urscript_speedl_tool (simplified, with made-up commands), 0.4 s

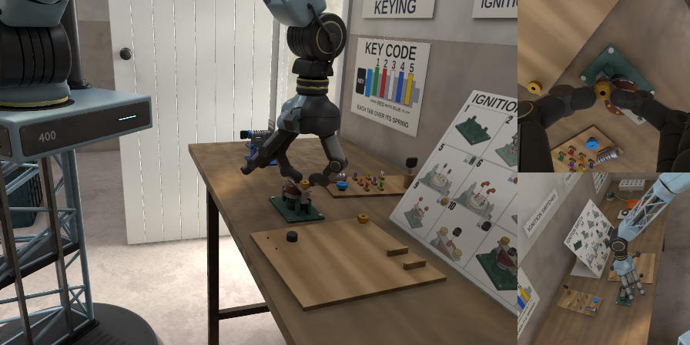R 102 297 804, -1 100 0, -85 -1 52, 15, tips 0 -21 159, 30 121 160, 0 17 161, -30 119 162. Camera 376, 1 33 94, 100 -3 0

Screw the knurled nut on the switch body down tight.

speedl(in_tool([-0.002, -0.002, -0.001, -0.02, 0.00, 1.67]), a=5)
rq_move(255)
set_thumb([0.000, 0.011, -0.004])
set_index([0.000, -0.016, 0.015])
set_middle([0.000, -0.014, -0.004])
set_ring([0.000, -0.014, 0.016])
